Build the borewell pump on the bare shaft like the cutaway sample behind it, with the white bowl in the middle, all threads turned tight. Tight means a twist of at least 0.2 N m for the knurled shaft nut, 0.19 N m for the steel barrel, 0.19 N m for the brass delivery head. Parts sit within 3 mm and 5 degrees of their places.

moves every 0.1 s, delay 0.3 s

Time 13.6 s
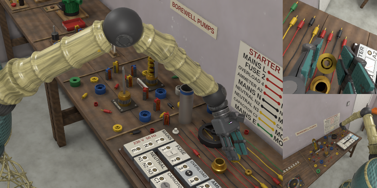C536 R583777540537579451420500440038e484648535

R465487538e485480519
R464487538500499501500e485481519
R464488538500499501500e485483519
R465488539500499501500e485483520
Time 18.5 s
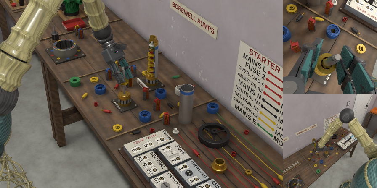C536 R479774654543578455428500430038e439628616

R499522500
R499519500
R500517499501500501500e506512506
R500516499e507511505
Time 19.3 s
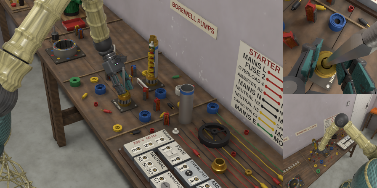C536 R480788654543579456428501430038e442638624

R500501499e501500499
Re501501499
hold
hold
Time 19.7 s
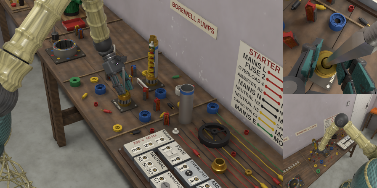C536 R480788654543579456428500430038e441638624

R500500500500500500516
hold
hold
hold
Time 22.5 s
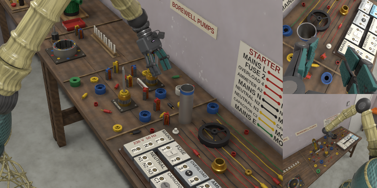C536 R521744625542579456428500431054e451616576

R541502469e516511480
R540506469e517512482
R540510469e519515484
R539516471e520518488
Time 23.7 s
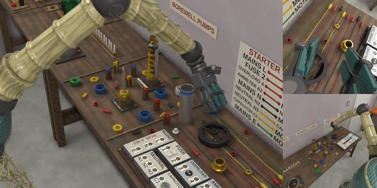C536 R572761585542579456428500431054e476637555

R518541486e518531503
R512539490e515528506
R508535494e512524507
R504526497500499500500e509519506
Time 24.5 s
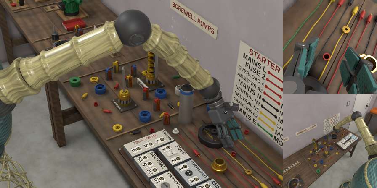C536 R589792571542579456428500431054e491661556

hold
R502505497500500500478
R505511494
R506514493
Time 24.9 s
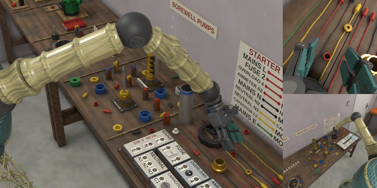C536 R589796571543579456429500430054e492663557

R506513494
R503510496
R501508498
hold
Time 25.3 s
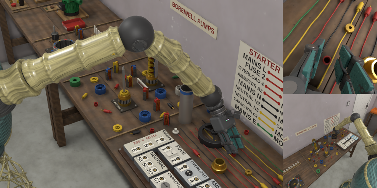C536 R591801569543579456428500430032e493666557

R500501500
hold
hold
R499499501500500500468
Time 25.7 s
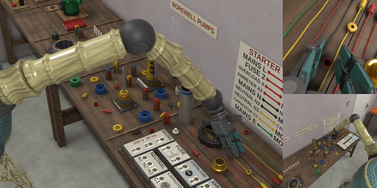C536 R592804568543579456428500430032e495669558

hold
hold
hold
R499497500
R499487500e498492494
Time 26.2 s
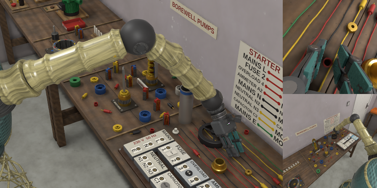C536 R592804568543579456428500430018e495669558

R500475500e495485490
R499464500e492478488
R497458502e489474488
R491457508e486471492
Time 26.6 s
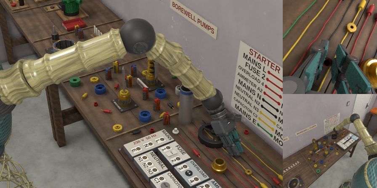C536 R592802568543579456429500430017e494668557

R483462513e485471498
R474470520e484472505
R466478525e484474511
R461484529e483476515
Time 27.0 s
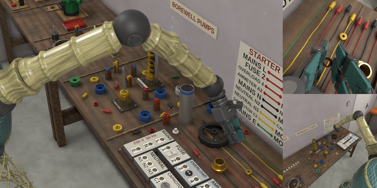C536 R590785569543579457429500430017e490657552

R459486531e483477516
R458486531e483478516
R459486531e483479516
R459486532e482481517
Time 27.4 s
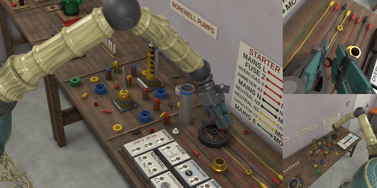C536 R577775579543579456429500430017e482645556

R459487532e482482517
R459486532500500500500e481483516
R458486532e481483517
R458486531e481484517
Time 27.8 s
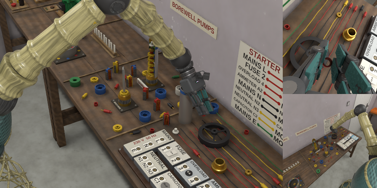C536 R559769593543579456429500430017e474635563

R459486531e482486517
R459487532e481487516
R459486532e480487517
R459486531e481488517
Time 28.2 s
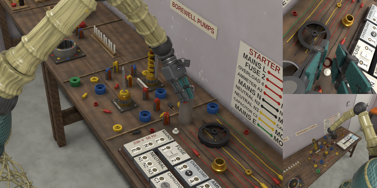C536 R541762606544579456429501430017e466627571

R459487532e481489517
R459487532e480490517
R459487531e480491516
R459486531e480491516
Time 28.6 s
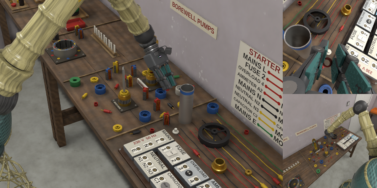C536 R524756620544579456429500430017e457621578

R459486532e480492517
R459486532e479493517
R460487531e480494516
R462487529e481495515
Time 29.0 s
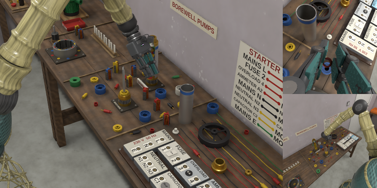C536 R506750634544579456429500430017e447617586

R466490526e484497514
R473499521e489501515
R480508516e494504517
R489514509e499506514
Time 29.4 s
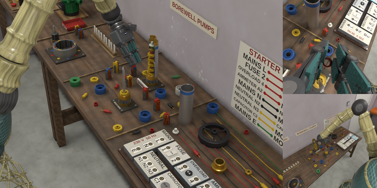C536 R489744647544579456429500430017e438613593

R496515503e502507510
R499509500
hold
hold
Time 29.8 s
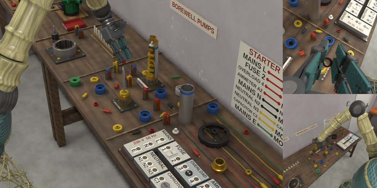C536 R480747654543579456429500430017e435615600

R499505500
R499511500
R500513500
R500514500
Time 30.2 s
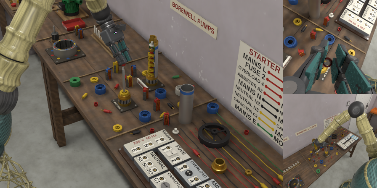C536 R479749654543579456429500430017e435616601

R499519500e506510510
R499525500e508513513
R500533500e508517518
R500537500e508520521
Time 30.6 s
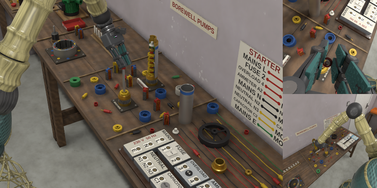C536 R479754654543579456429500430017e436618604

R500539500e507522523
R500537500e507522522
R500532500e506519518
R500526500e505516514
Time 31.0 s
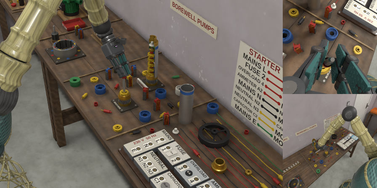C536 R479766654543579456429500430017e439625612

R500519500e504513510
R500515500
R500513500
R500513500
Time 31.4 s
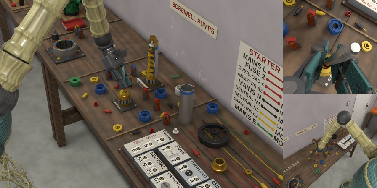C536 R480782654543579456429500430017e442634620

R500514500
R500513500
R500506499
R500500499
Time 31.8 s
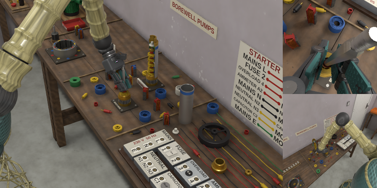C536 R479785654544578456428501430018e442636623

R500499499
hold
R500499500
hold
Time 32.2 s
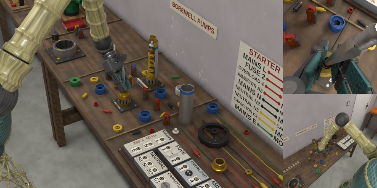C536 R479786654543579456429500430017e442636623

hold
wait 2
R500500499e504501498
Re504501498
hold
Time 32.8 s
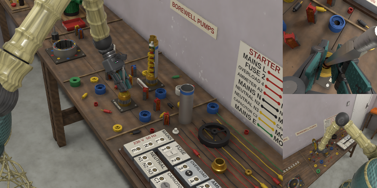C536 R480786654543579456429500430017e442636622

hold
R501505499
R501509499
R501511500
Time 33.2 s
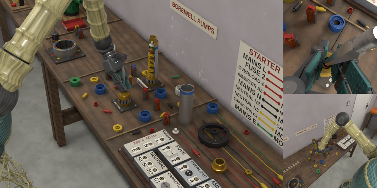C536 R479786654543579456429500430017e443636622

R501514500
R501515499
R501514499
R501508499
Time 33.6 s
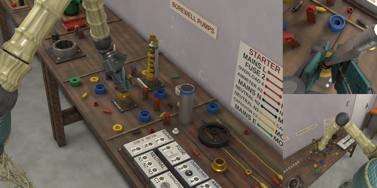C536 R479786654543579456429500430017e443637622

R501502499
R501501499
hold
hold
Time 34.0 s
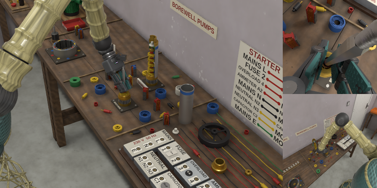C536 R479786654544579456429501430017e442637623

R501501500500500500540
R501501500500500500540
R500501499500501500540
R499501499500501500533e504502498
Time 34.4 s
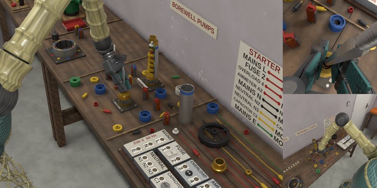C536 R479786654543579456429500430017e442636623

Re504502498
hold
R497496504
R491488510
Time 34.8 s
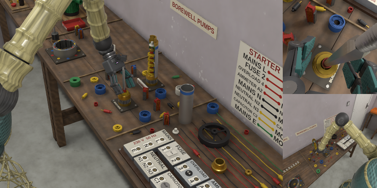C536 R480787654543579456428500430066e443637622

R485480515
R480476519500499500500e487488498
R480476518500496500500
R483481511500493501500
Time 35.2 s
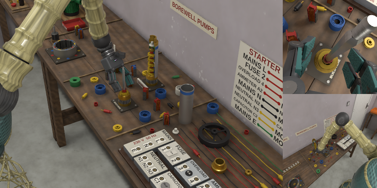C536 R477783657543579456428500430066e441636622

R484487500500490500500
R485493489500489500500e488485492
R485496482500487500500e489484489
R485499476500485500500e486482488
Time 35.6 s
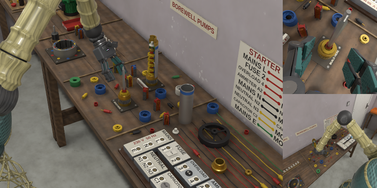C536 R469774663546579460434500425066e435630621

R485499473500483500500e483482488
R484498473500482501500e483482488
R485499473500482501500e483483488
R488500473500482500500e485486489
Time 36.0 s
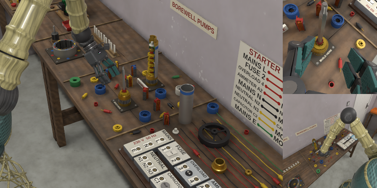C536 R462773654554579470452501413066e429622617

R493501473499482500500e490488488
R499501473499482500500e498490486
R507502475500482500500
R515503479500482501500
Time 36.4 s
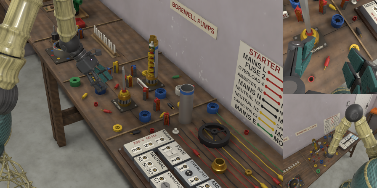C536 R457773642560579487478500402066e421615612

R521505483500482501500
R525505488500482500500
R527504492500482499500
R528504494500482500500e538507465
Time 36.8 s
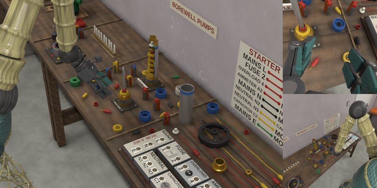C536 R461774632561579503505500400066e425612604

R529504495500482500500e538508461
R530504495501482500500e537510457
R530505495501482500500e534511454
R531505495500482499500e532512453
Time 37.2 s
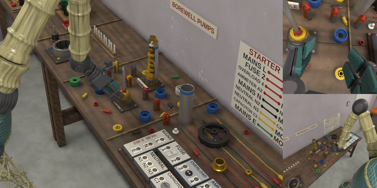C536 R471776629559579518529500404066e442614589

R529506496500484499500e529514456
R526508497500486500500e532519453
R523511497500487500500e537527445
R521517498501491500500e539536448
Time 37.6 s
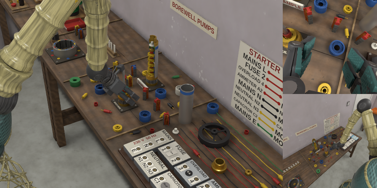C536 R486778626551579535557500418066e457619570

R519524500501496500500e538543461
R514524503e532540473
R507519504e523532481
R502511502e514520488
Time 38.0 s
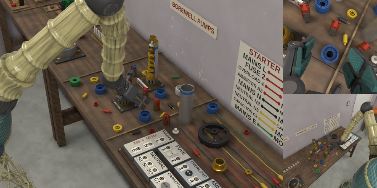C536 R496785625544579543570500428066e471630548

Re505508494
hold
hold
hold
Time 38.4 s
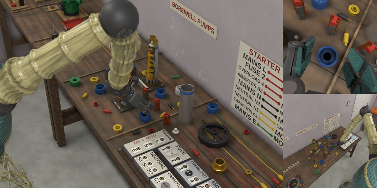C536 R500792626544579543570500428066e482644540

hold
R503507503e508512496
R506514506e515524491
R507517507e517530489
R507516506e516529488
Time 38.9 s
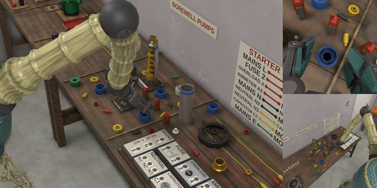C536 R500792626544579543570500428066e482644539

R504514504e513525489
R502510503e509520491
R501505501
R500502500
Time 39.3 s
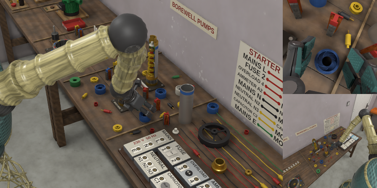C536 R502798628544579543570500428066e489655536

hold
hold
hold
hold
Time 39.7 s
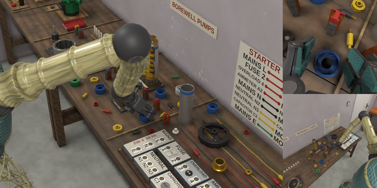C536 R503802629544579543570500428066e491661533

R499499500500500500460
R499499500500500500460
R500499500500500500460
R500500500500500500460
R500500500500500500490
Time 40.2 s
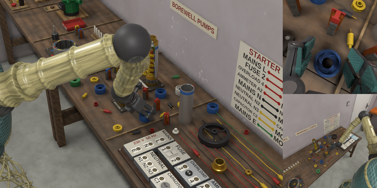C536 R503802629544579543570500428063e491661533

R499500501500500500490
R499493501500500500490e498497496
R500482500e495493486
R500470500e489483483
R499461500
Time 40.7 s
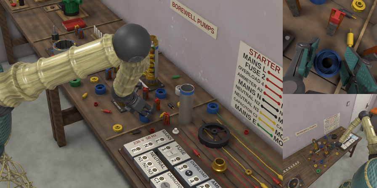C536 R503802629544579543570500428051e491661533

R498457503
R496456505e473456504
R492455509e470453512
R488454514e467453516
